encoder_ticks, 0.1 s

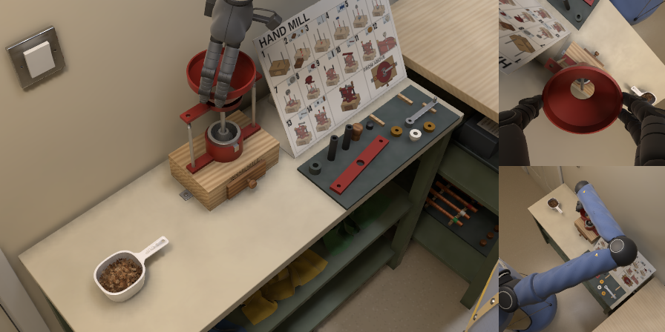R joints 124 37 -124 112 -62 11 51, 766 -195 308, 17 6 -98, -36 93 -1, 127, tips 0 -76 177, 15 74 179, -15 74 178. Torso joints 703. Base. Camera 243 515 1095, 34 -53 -78, -84 -55 0
3458,2473,637,3327,1337,2176,2629,127,0,-76,177,15,74,179,-15,74,178,703,0,0,2048

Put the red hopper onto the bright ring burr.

3455,2474,637,3328,1338,2172,2629,112,0,-49,179,15,51,181,-15,52,180,703,0,0,2048
